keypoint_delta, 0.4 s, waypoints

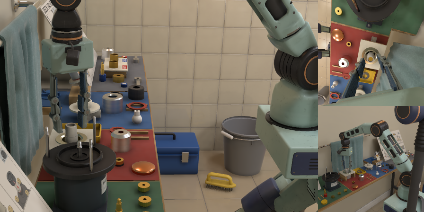R -185 419 995, 0 100 0, -84 0 -54, 45. Base. Camera 521, 1 36 93, 100 -3 0

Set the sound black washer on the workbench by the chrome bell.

R490490543498501520489501498
